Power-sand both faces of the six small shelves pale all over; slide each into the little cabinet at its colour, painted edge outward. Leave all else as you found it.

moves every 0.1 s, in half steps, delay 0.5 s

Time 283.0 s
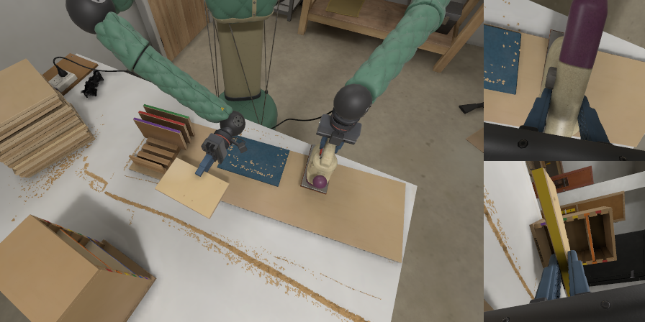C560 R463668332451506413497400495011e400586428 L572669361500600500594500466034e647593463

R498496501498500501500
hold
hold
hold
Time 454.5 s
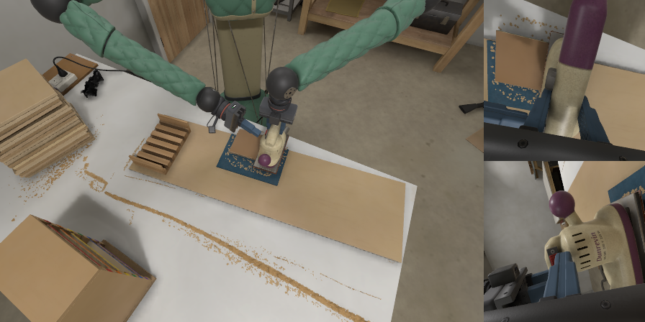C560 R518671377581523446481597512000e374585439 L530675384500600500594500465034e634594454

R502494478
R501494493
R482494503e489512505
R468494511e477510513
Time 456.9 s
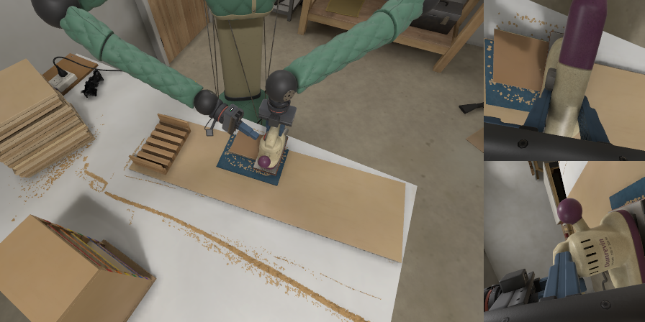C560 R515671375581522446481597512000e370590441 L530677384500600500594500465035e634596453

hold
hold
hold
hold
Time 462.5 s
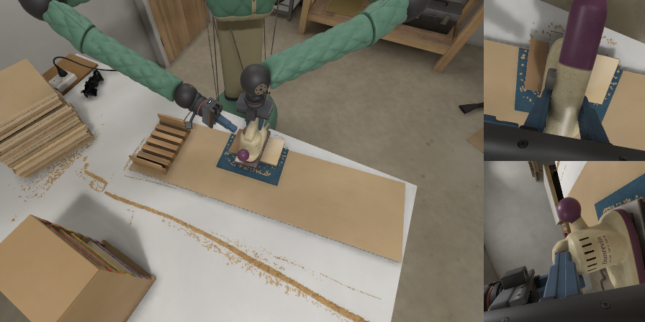C560 R495671383581522446481597512000e351593455 L512677391500600500594500465035e623596447

R492498507 L489506511e484516492
R493492505e499508503 L491506510e484512493
R494496507e500508500 L495506509e484512493
R493496505e498510501 L495506509e484512493
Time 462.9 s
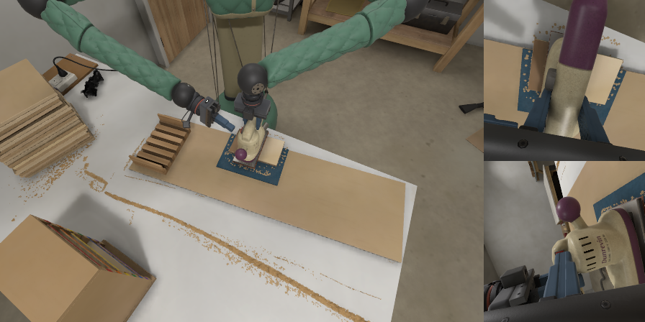C560 R494671384581522446481597512000e350592456 L510677391500600500594500465035e622596446

R493502509 L493506509e484516492
R492496507e496514502 L491506510e482514492
R491494506 L492506507e484514493
R493492505 L494506507e484512493
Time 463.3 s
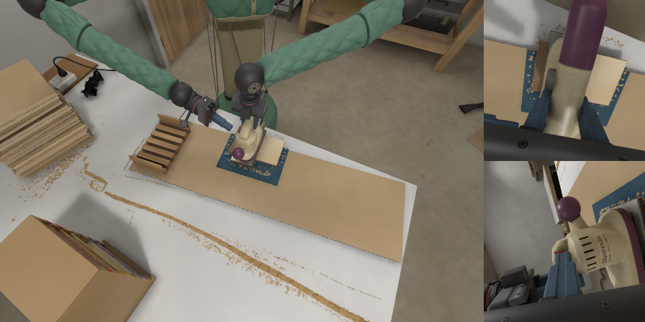C560 R491671385581523446481597512000e347593458 L508677392500600500594500465035e620597446

R493502509 L493506509e484516493
R494498507 L491506510e484514493
R494496507 L491506510e483514494
R494496507e497514503 L493506509e484514493
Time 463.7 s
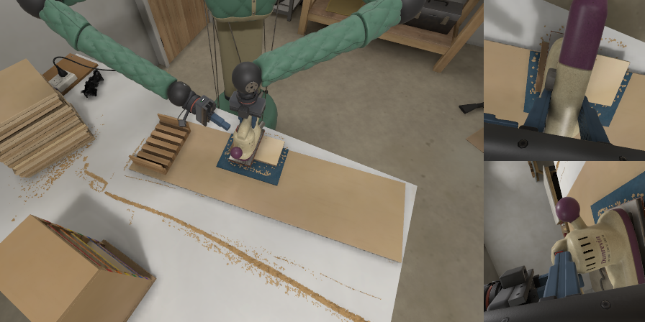C560 R489672386581523446481597512000e346594460 L506677393500600500594500465035e619597445

R496496506e497518503 L493506509e484514493
R498502505e500518500 L495506509e484516493
L496506506e487512494
Le487514494
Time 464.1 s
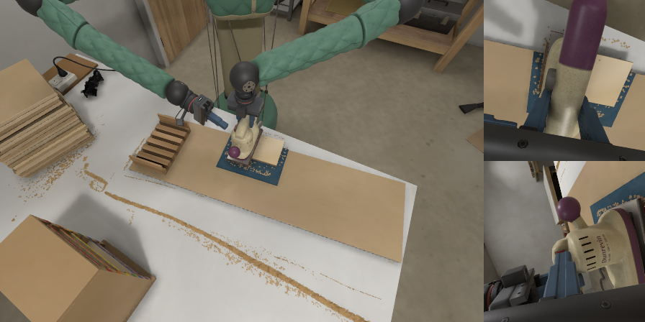C560 R487671387581522446481597512000e344593462 L504677394500600500594500465035e617597444

hold
hold
hold
hold
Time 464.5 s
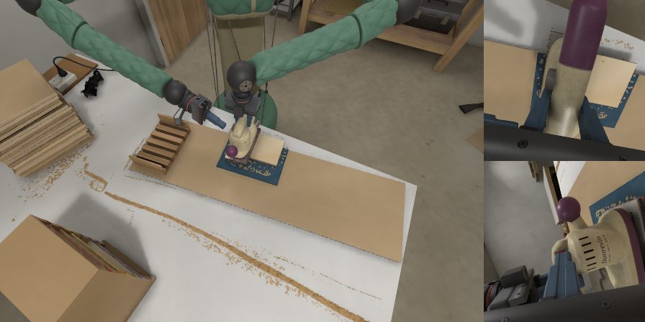C560 R486671387581522446481597512000e343594463 L502677395500600500594500465035e616597444

hold
hold
hold
hold
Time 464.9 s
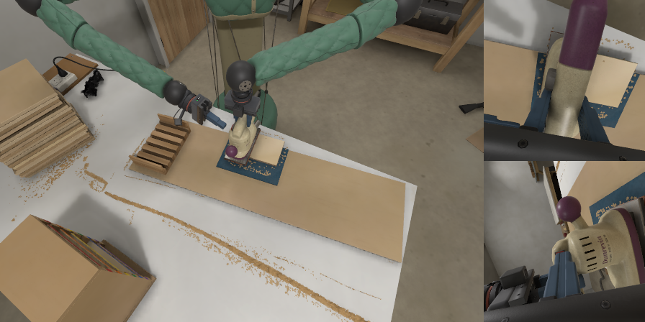C560 R486671387581522446481597512000e343594463 L502677395500600500594500465035e616597444

hold
hold
hold
hold
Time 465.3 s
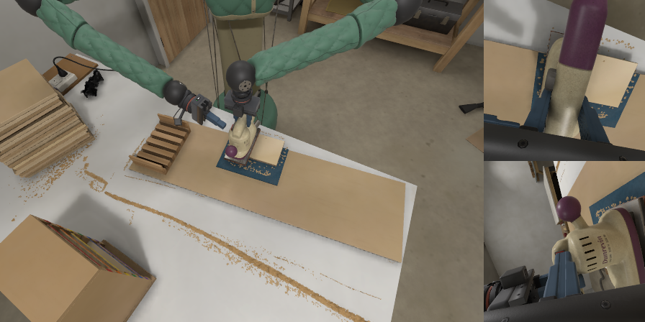C560 R486671387581522446481597512000e343594463 L502677395500600500594500465035e616597444

hold
hold
hold
hold
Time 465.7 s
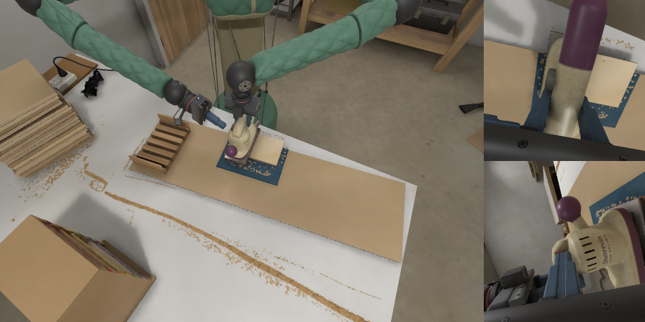C560 R486671387581522446481597512000e343594463 L502677395500600500594500465035e616597444

hold
hold
hold
hold
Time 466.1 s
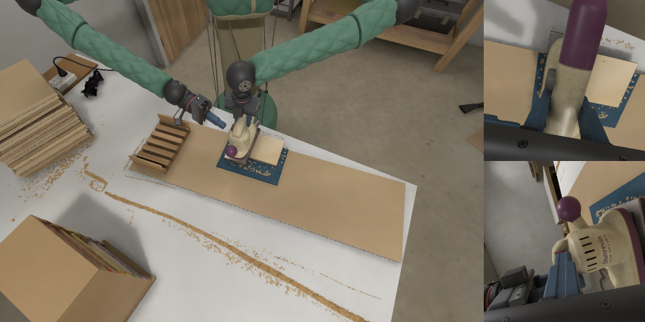C560 R486671387581522446481597512000e343594463 L502677395500600500594500465035e616597444

hold
hold
R503496503
R507496501
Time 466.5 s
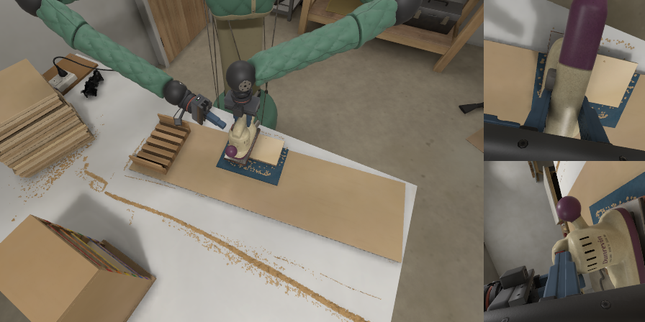C560 R486671387581522446481597512000e343594463 L502677395500600500594500465035e616597444

R513496499
R520496496
R526496494e526504474
R526496494e528502474
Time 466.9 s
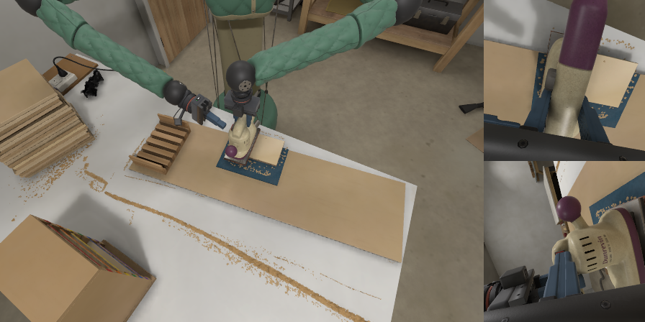C560 R486671387581522446481597512000e343594463 L502677395500600500594500465035e616597444

R524496495e525506477
R514498498e517510484
R512498504
R515498516
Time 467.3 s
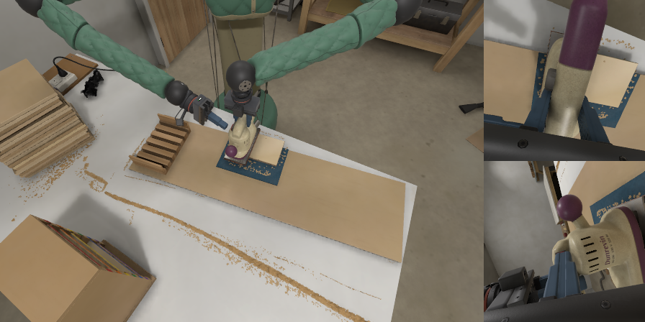C560 R488671386581522446481597512000e344594461 L502677395500600500594500465035e616597444

R517498526
R515498522
R509498511
R492498516
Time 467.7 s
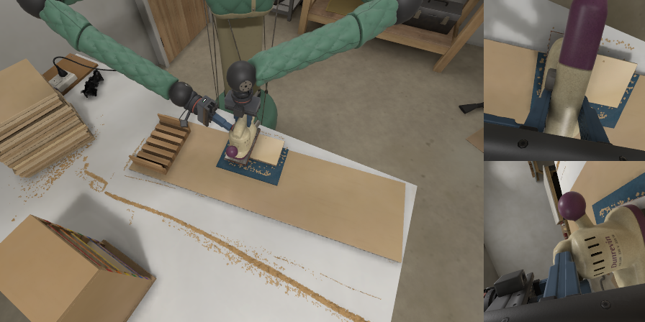C560 R491671385581522446481597512000e348593458 L502677394500600500594500466035e616596444

R474498521e477514522
R474496515e482512518
hold
L502506506500502500500
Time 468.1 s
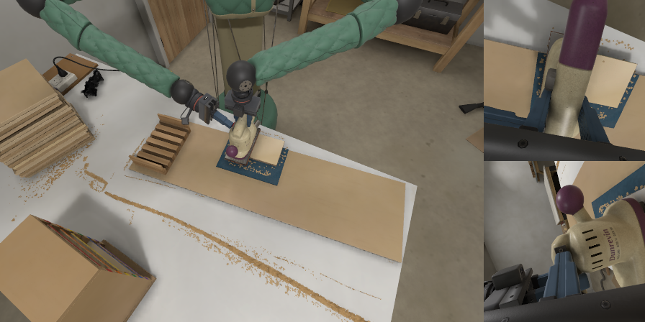C560 R492671388581522445481598512000e348592458 L502677395500600500594500466035e616596444

hold
R504496505500500500510 L502504506
R505496511502506499506 L500498506
R504496520503514501505 L500490506
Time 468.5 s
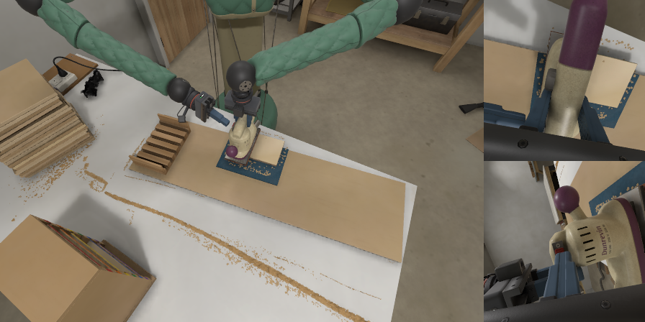C560 R488671390581522446481597512000e344593461 L502677395500600500594500466034e616597444

R503496535503526503500 L502474506
R504496548504538505511 L506458504
R504498557505544507500e516538485 L519450494
R503500561507548506526e511576489 L537454485e514486507
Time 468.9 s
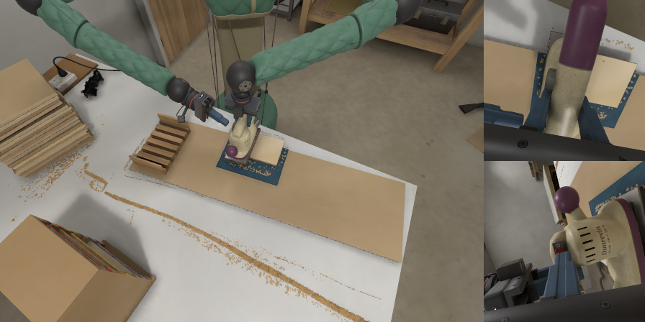C560 R488671390581522446481597512010e344592461 L502677395500600500594500466034e616596444

R501504560507548506500e530564473 L564468472e529492514
R510502556506548504532e561542449 L589476458e543494521
R521512552506546504500e582548437 L608490452e547504526
R531510550505546502513e598552432 L613488448500498500500e545502527
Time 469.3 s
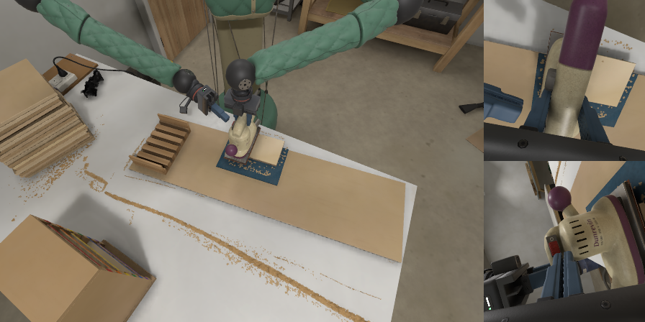C560 R488671396570525433483597518002e348586457 L502675395500600501594500465034e617595444

R538518547507544501500e609566434 L610490451e540508525
R547510546506544500513e623570435 L611482449e538500524
R549518547506544500500e627584446 L609490454e532506521
R548512543506542500513e620578460 L602484452e526504517
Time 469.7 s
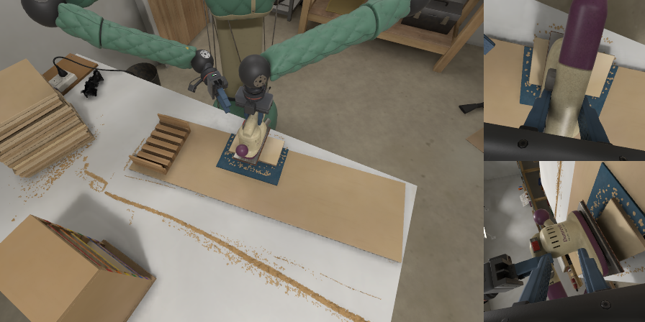C560 R489672410538532413488595530040e359600449 L517669388500600500594500465034e628592450

R534510531504530498500 L571484467e514500507
R517506515502514499500 L532490489
R506500509500506500500 L507488497
R501500508500506500500 L505484496
